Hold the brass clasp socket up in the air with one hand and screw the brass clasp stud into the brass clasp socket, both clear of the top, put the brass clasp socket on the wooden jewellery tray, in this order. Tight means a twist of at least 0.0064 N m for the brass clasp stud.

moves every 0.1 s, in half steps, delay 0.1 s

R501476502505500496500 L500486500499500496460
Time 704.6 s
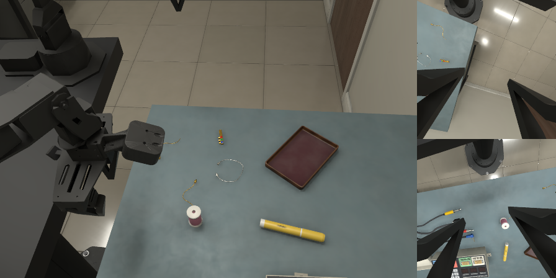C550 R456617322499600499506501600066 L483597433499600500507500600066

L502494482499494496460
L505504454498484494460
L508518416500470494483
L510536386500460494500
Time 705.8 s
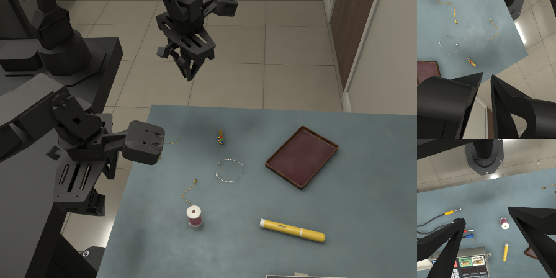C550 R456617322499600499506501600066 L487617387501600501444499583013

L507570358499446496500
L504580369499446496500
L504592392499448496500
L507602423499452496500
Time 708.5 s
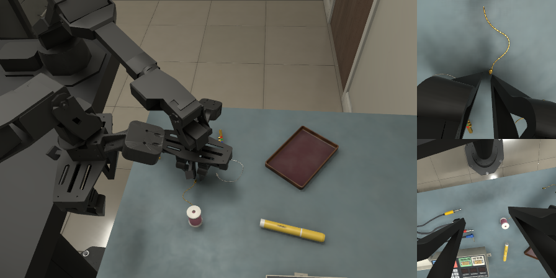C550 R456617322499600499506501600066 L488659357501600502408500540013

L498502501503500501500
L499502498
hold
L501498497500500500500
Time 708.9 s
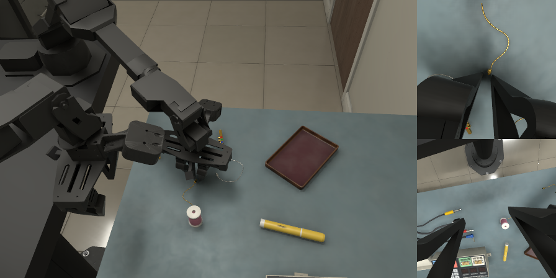C550 R456617322499600499506501600066 L488660357500600503408499540013

hold
L501498497500500500497
hold
L503496497
L501496497500500500497
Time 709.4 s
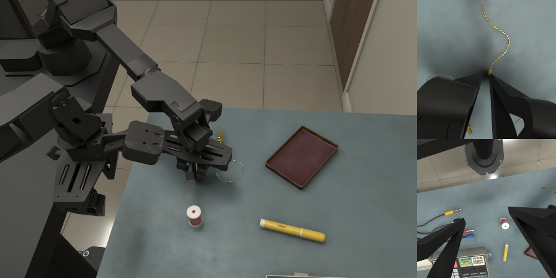C550 R456617322499600499506501600066 L488660357500600503408499540010

hold
L501496497500500500497
hold
hold
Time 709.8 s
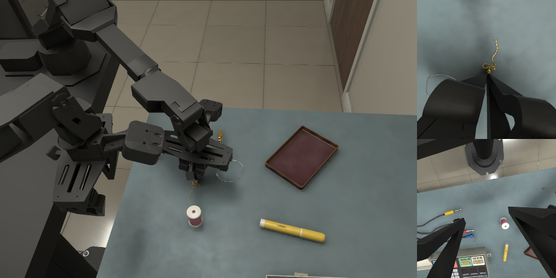C550 R456617322499600499506501600066 L488660357500600503408499540001

hold
hold
R503458508514482486460 L508456493493504492500
R503444516525462476460 L513416489487508488500
R503434527534438465460 L513388489484512485500
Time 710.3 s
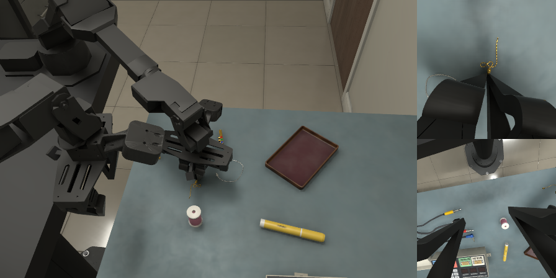C550 R456617322499600499505501600065 L488660357500600503408499540001

R504428535539422454500 L514362486481516481500
R505432538538414446500 L511348490480518480500
R505438538536410440500 L508348497482520479500
R508440540532410435500 L503346503482520479500
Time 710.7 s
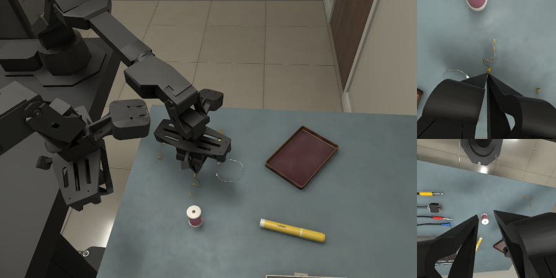C550 R457615327513598517465489593025 L489650357504600499412505547001

R508440540530412430500 L501346508481522477500
R508442542526414423500 L497350516481522477500
R508442542522418420500 L494354524483522476500
R510440541517422416500 L488360532484520478500
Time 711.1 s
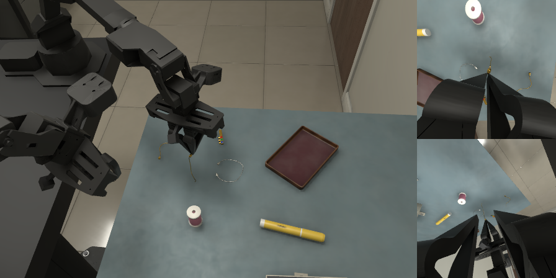C550 R459613333530587540422498562025 L488635358511599492419513557001

R512442540513428411500 L486366539484520478500
R515462543508432408500 L485374541486518478500
R515482543503438412500 L484382540486516479500
R513486536502452427500 L487400530488512483500
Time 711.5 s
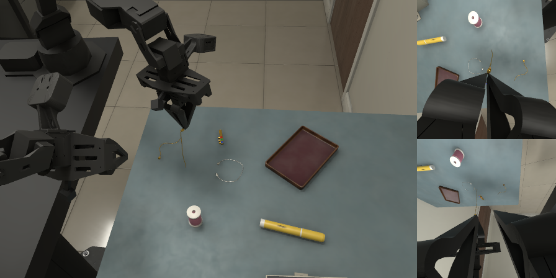C550 R461612339543569559410535525025 L486621363517598486427522565001

R509490524501468449500 L491420522489508487500
R506494517501482466500 L495436515492506488500
R504492511501486472500 L498442511
R504490511501488474500 L497444510492504490500
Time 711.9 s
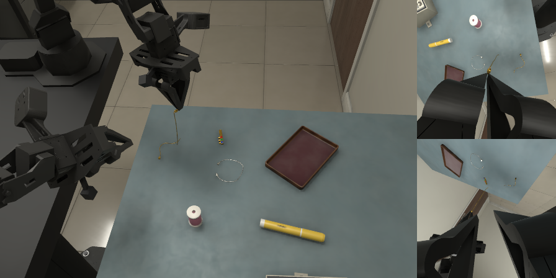C550 R463611344549553569423564505025 L484613367521596483432527569001

R504490511501488474500 L499444509
R504490511499488475500 L497444510492502490500
R501490510500488477500 L497444510492502490500
R506488511499486468500 L496442512492504490500
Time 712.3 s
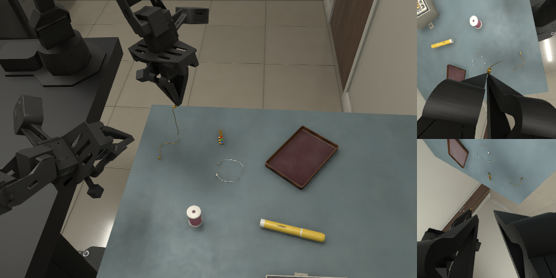C550 R463611346550548572431572500025 L484611368521596482434528569001

R512486517497480444500 L496438514492506488500
R514486527495474419500 L495436517492506488500
R517484534495474402500
R519482536495480398500
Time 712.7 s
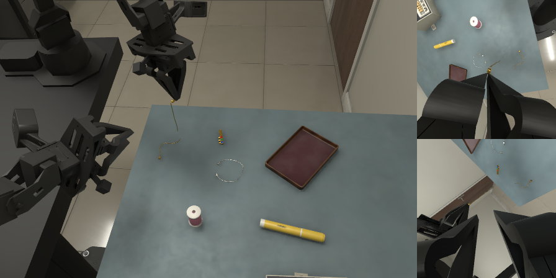C550 R464610348553536577454588490025 L483609369523596481436529571001

R523476541492492395500 L498454505
R526474544487504397500
R531472551471516402500
R532474554460522410500
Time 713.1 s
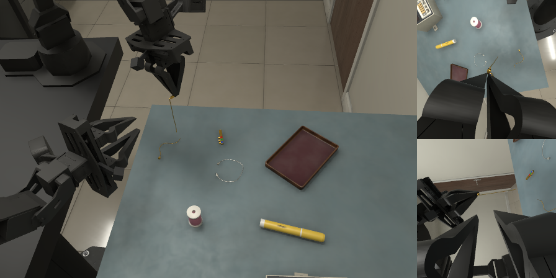C550 R468609355560507580516596479025 L483608370523595480437530571001

R530478553453524421500
R528480548456524435500
R524480538460522448500
R520478531469518460500
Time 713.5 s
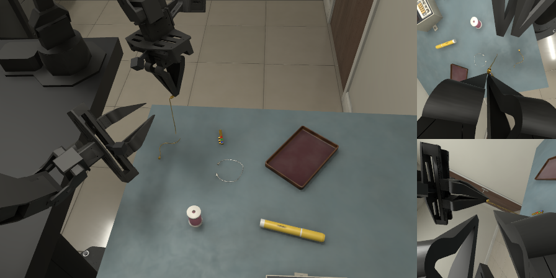C550 R472609362569500572548575454025 L483608370523595480437530571001

R510478522482510474500
R505476513
hold
hold
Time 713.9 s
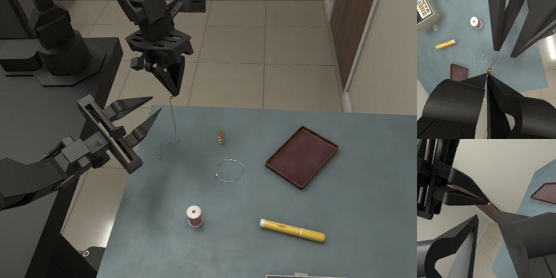C550 R474609365574499567555558440025 L483608370523595480437530571001

L490460501
L481462500491502493500
L474462499
L469464496491504493500
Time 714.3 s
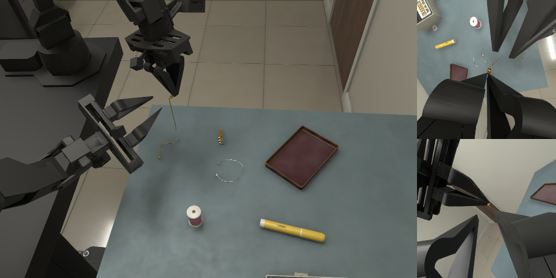C550 R475609365574499567555557440025 L482608370523595480437530571001

L470464494492504494500
L473464490
L476462487490502495500
L478460487
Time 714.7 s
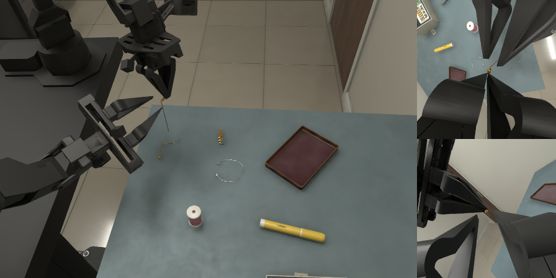C550 R475609365574499567555557440025 L478608369522595479438530572001

hold
hold
hold
hold
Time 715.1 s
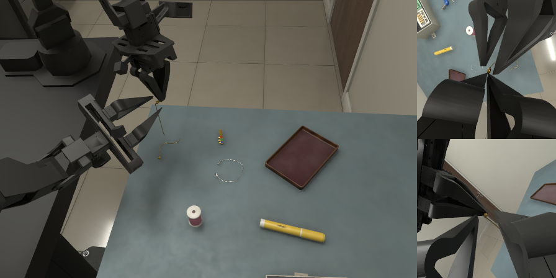C550 R475609365574499567555557440025 L476608367522595478438531572001

hold
R500462500507502495489 L497464497494502494500
R502450499508502493500 L496466495
R499448498
R500448500
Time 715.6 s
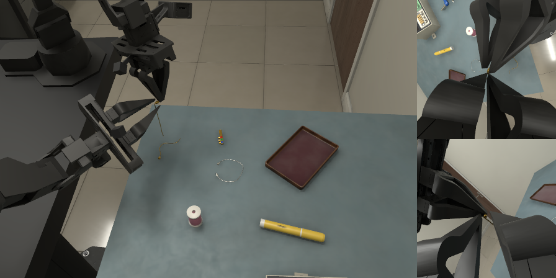C550 R475609365575499567555557439014 L476608367522595478438531572001

hold
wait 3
R500450500509500495496
hold
R500450500509500495497
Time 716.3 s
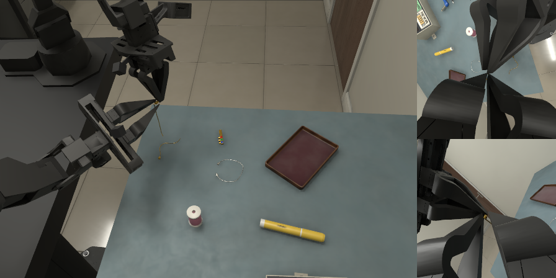C550 R475609365575499567555557439009 L476608367522595478438531573001

hold
R500450500509500495497
hold
hold
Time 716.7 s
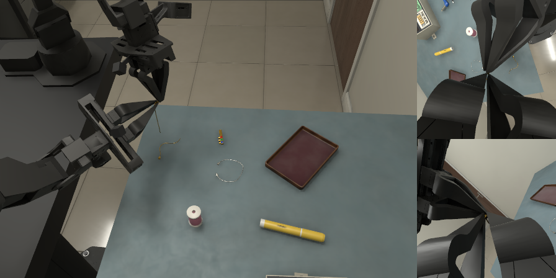C550 R475609365575499567555557439004 L476608367522595478439531573001

R500450500509500495504
hold
hold
hold
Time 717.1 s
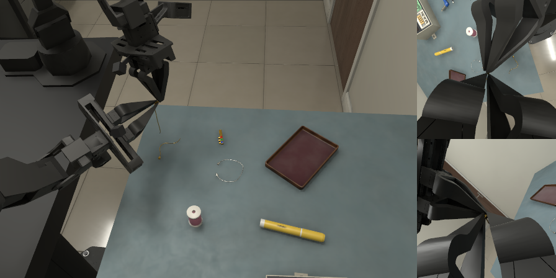C550 R475609365575499567555557439004 L476608367522595478439531573001

hold
hold
hold
hold
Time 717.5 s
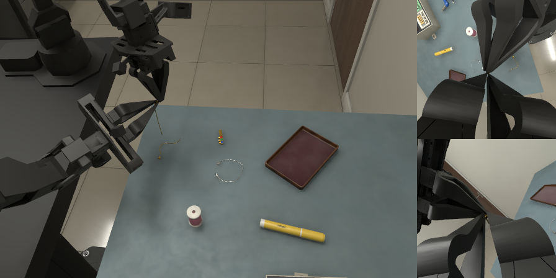C550 R475609365575499567555557439004 L476608367522595478439531573001

hold
hold
hold
hold
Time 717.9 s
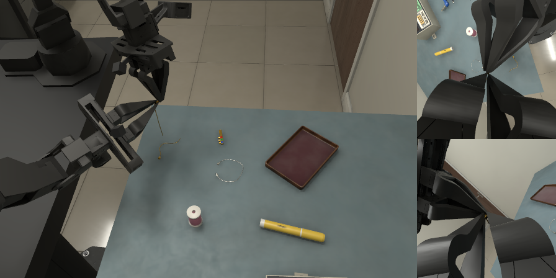C550 R475609365575499567555557439004 L476608367522595478439531573001

L499466498494500494511
hold
hold
hold
